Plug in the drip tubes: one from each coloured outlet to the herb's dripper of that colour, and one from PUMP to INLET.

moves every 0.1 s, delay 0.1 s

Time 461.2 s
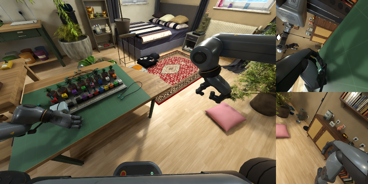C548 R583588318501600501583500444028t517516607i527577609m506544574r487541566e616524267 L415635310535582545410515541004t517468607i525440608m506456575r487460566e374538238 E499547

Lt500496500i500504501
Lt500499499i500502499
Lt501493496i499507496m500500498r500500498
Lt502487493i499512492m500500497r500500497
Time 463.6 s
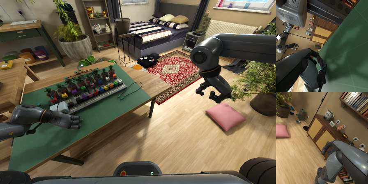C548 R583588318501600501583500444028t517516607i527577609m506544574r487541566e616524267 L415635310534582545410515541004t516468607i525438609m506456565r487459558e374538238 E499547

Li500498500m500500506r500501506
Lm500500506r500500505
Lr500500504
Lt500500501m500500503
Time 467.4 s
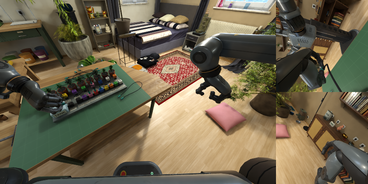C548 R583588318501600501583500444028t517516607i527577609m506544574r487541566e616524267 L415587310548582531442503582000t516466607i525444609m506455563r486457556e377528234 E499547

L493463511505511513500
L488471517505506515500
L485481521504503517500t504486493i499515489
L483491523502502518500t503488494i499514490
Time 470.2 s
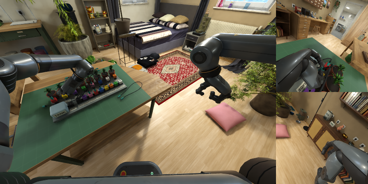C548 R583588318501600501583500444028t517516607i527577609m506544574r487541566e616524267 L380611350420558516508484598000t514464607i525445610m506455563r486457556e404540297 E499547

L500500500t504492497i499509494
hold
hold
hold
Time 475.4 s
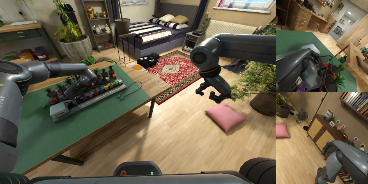C548 R583589318501600501583500444028t517516607i527577609m506544574r487541566e615524267 L376617351410539520510476596000t511464606i524447610m506455563r486457557e406546300 E499547

L499501499
L499500499
L499500499
L500500500t514476485i499522480r500500499
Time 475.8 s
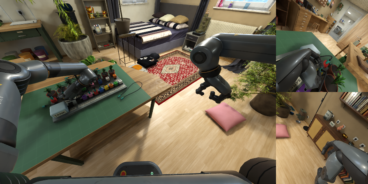C548 R583588318501600501583500444028t517516607i527577609m506544574r487541566e616524267 L376617350410540519510476597000t507461605i524449609m506455563r486457557e406546299 E499547

Lt514481488i499518484m500499499r500499498
Lt514485492i499514489m500499498
Lt514489495i499510492
Lt514490496i499510493
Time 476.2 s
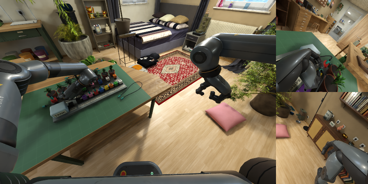C548 R583588318501600501583500444028t517516607i527577609m506544574r487541566e616524267 L376617350410540519510476597000t506460605i524449609m506454562r486456555e407546299 E499547

Lt514490495i499510492m500500501
hold
Lt512487493i499514489r500500501
Lt511484491i499517486m500501501
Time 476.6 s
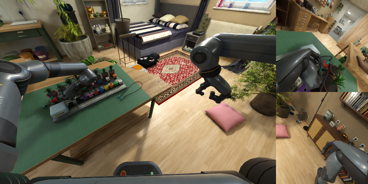C548 R583588318501600501583500444028t517516607i527577609m506544574r487541566e616524267 L376617350410540519510476597000t510463606i524446610m506454562r486456555e406546300 E499547

Lt511481489i499520484
L500500500t511482490i499519485
L500498500t511484491i499517487
L500497500t510486493i499515489
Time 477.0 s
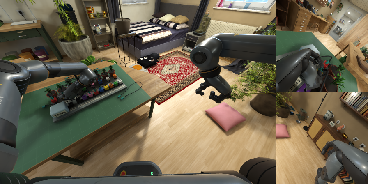C548 R583588318501600501583500444028t517516607i527577609m506544574r487541566e616524267 L376617350410540519510476597000t510462606i524447610m506455563r486456556e406545299 E499547

L500497500t509490496i499511492m500499499r500500499
L500498500t509495498i500507495m500499498r500499498
Lt508497499i500505496m500499499r500500499
Lm500500501r500501501
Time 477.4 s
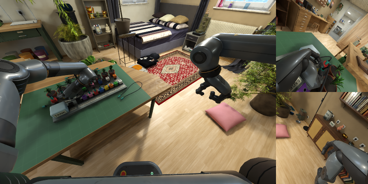C548 R583588318501600501583500444028t517516607i527577609m506544574r487541566e616524267 L376616350410540519510476597000t515465608i525445610m506454562r486456555e406545299 E499547

Lt504496498i500505496m500501503r500501502
Lt502495498m500501503r500501503
Li500505497m500501503
Lt501495498r500501502
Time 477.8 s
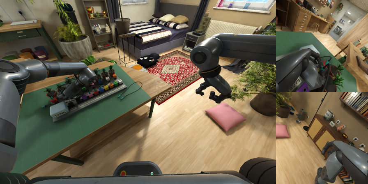C548 R583588318501600501583500444028t517516607i527577609m506544574r487541566e616524267 L376616350410540519510476597000t516466608i525444610m506455565r487458557e406545299 E499547

Lm500500502r500501502
Lm500500502
Li499504498
Lr500500501
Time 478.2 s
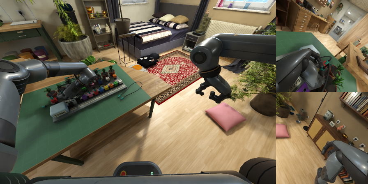C548 R583588318501600501583500444028t517516607i527577609m506544574r487541566e616524267 L376616350410540519510476597000t515466608i525444610m506456567r487459560e406545299 E499547

hold
hold
hold
hold
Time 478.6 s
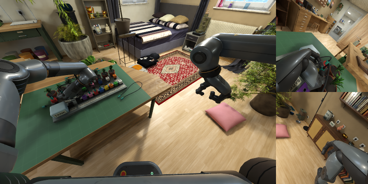C548 R583588318501600501583500444028t517516607i527577609m506544574r487541566e616524267 L376616350410540519510476597000t515466608i525444610m506456568r487459560e406545299 E499547

L500501499t501495498i500505498
L501502499r500500499
L501503499m500500499
L500504500
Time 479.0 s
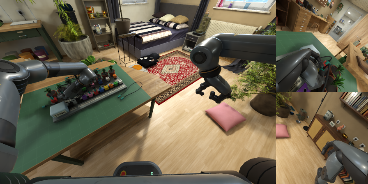C548 R583588318501600501583500444028t517516607i527577609m506544574r487541566e616524267 L377617350410540519510476597000t515466608i525445610m506456567r487459560e406545299 E499547

L500504500
L500504500
L500504500t503494498i500506497m500500499r500499499
L499505500i500507496m500500498
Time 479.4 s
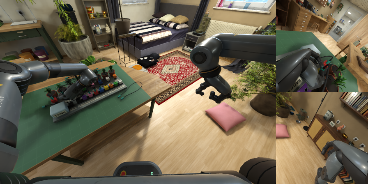C548 R583588318501600501583500444028t517516607i527577609m506544574r487541566e616524267 L376618350410540519510476597000t515466608i525445610m506456567r487459559e406546300 E499547

Lt503493498r500499498
Lt502492497i499508495m500500498
Lt502491497i499509495
Lt502490496i499510494r500500499
Lt502489496
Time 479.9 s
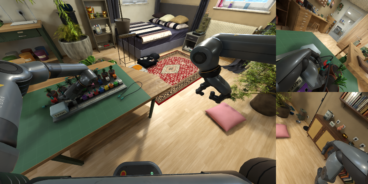C548 R583588318501600501583500444028t517516607i527577609m506544574r487541566e616524267 L376618350410540519510476597000t516466608i525445610m506456564r486457557e406546300 E499547

L499502501t502489495i499511493
hold
L498502502m500499499
hold
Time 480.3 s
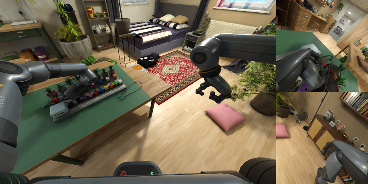C548 R583588318501600501583500444028t517516607i527577609m506544574r487541566e616524267 L376618350410540519510476597000t516466608i525445610m506456564r486457557e407546300 E499547

L498503501
L498504501
hold
hold
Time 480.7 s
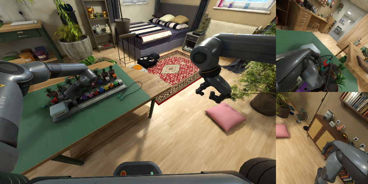C548 R583588318501600501583500444028t517516607i527577609m506544574r487541566e616524267 L376618351410540519510476597000t516466607i525445610m506455563r486457557e407547300 E499547

L499506501t503486494i499513491m500501501
L499508501t505478488i498521484m500501502r500500501
L499508500t507471481i498526477
Lm500499500
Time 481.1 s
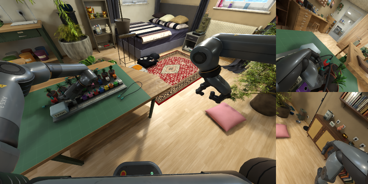C548 R583589318501600501583500444028t517516607i527577609m506544574r487541566e615524267 L376619351410539519510476597000t515465607i525445610m506456565r486457557e407548300 E499547

Li498526477r500500499
Lm500500499
hold
L500508499
L501510499
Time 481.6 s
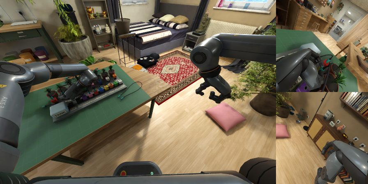C548 R583589318501600501583500444028t517516607i527577609m506544574r487541566e616524267 L376619351410539519510476596000t514465607i525446610m506455564r486457556e407548300 E499547

L501512498
L501514498
L501515498
L501516498
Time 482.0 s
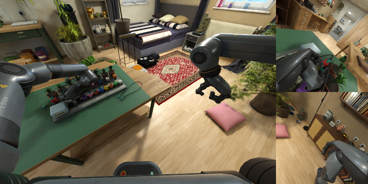C548 R583589318500600501583500444028t517516607i527577609m506544574r487541566e615524268 L375620351410539519510475596000t514465607i525446610m506455564r486457556e407548301 E499547

hold
hold
L502512499
hold
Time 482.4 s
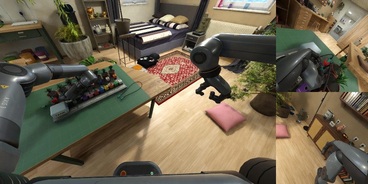C548 R583589318500600501583500444028t517516607i527577609m506544574r487541566e615524268 L375620351410539520510475596000t515465607i525446610m506455564r486457556e407549301 E499547

hold
L500506499499500500500t508472483i498525478
L499501500500500500500t506482490i499516487m500501504r500501503
L498500500t504496498i500501496m500499507r500502508
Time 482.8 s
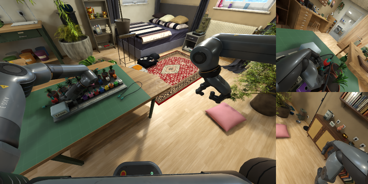C548 R583588318501600501583500444028t517516607i527577609m506544574r487541566e616524267 L376620351410539519510475596000t514465607i525446610m506455564r486457557e407548300 E499547

Lt503504501i501493499m500500510r500500507
L499499499t503505501i501493499r500500506
L500496499t502505501i500494500m500501504r500501504
L502491499i500497500
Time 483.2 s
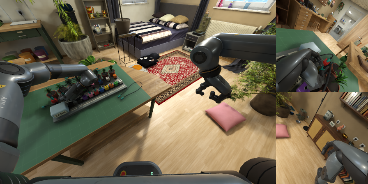C548 R583588318501600501583500444028t517516607i527577609m506544574r487541566e616524267 L376620350410539519510475596005t517468607i525439609m506456574r487459565e407547300 E499547

L505486499i500500501
L506478499t500499500i500501500
L507473499
L504482499500499500500
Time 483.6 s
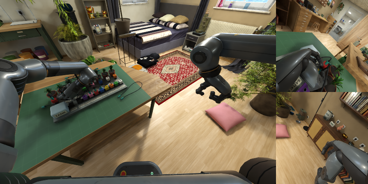C548 R583588318501600501583500444028t517516607i527577609m506544574r487541566e616524267 L378612350410539520510475596006t518469608i525438609m506456575r487460567e405541298 E499547

L501493500
hold
hold
Lt499501500
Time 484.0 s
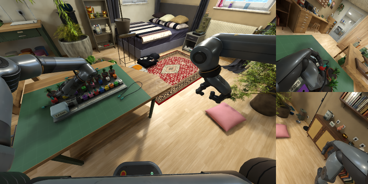C548 R583588318501600501583500444028t517516607i527577609m506544574r487541566e616524267 L379609350410539519509475596005t518469608i525438609m506456575r487460567e405541298 E499547

L501500499
hold
hold
hold
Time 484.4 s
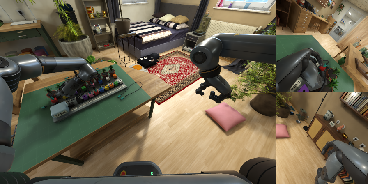C548 R583588318501600501583500444028t517516607i527577609m506544574r487541566e616524267 L379609350410539519509475596006t517469607i525438609m506456575r487460567e405541298 E499547

hold
Lt501500500
hold
hold
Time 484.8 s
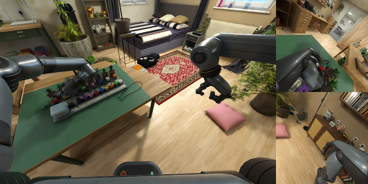C548 R583588318501600501583500444028t517516607i527577609m506544574r487541566e616524267 L379609350410539519509475596006t517469608i525438609m506456575r487460567e405541298 E499547

hold
hold
hold
hold
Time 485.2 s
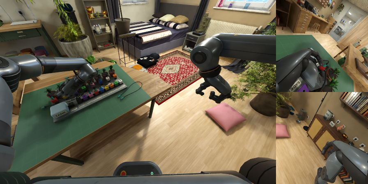C548 R583588318501600501583500444028t517516607i527577609m506544574r487541566e616524267 L379609350410539519509475596006t517469608i525438609m506456575r487460567e405541298 E499547

hold
L506489498500504500500
L512477495500509500500
L518466492500513500500
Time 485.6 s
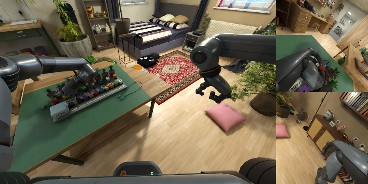C548 R583588318501600500583500444028t517516607i527577609m506544574r487541566e616524267 L381606349411539523514475596006t517469608i525438609m506456575r487460567e404536295 E499547

L522461490500516500500
L524459490500517500500t500499500e492466478
L523459490500517500500
L523460490500516500500t499500500
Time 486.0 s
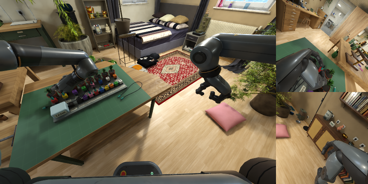C548 R583588318501600501583500444028t517516607i527577609m506544574r487541566e616524267 L391589346419539544537475590005t518469607i525438609m506456575r487460567e399522286 E499547

L523462490500516501500
L523463491500516501500
L523464491500516500500
L523465491500517500500t501500500
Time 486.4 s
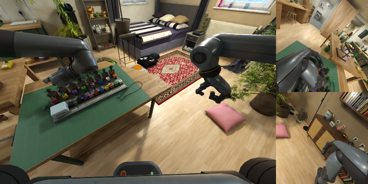C548 R583589318501600501583500444028t517516607i527577609m506544574r487541566e616524267 L401572342433539563558475577005t517469607i525438609m506456575r487460567e395514275 E499547

L523467490500517501500
L523467490500517501500
L522469491500516500500
L519474493500514500500
